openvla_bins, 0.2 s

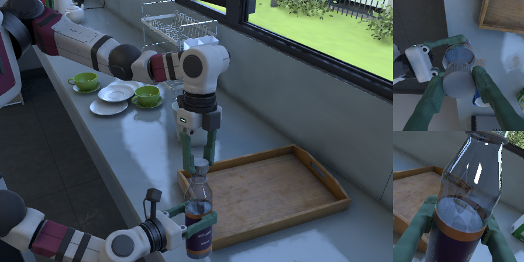R 11 185 795, 76 -23 60, 64 29 -71, 54. L 5 66 742, -1 93 37, 75 -23 62, 38. Camera 794, 1 -83 -55

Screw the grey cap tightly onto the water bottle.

128 128 128 128 128 128 112 128 128 128 128 128 128 75
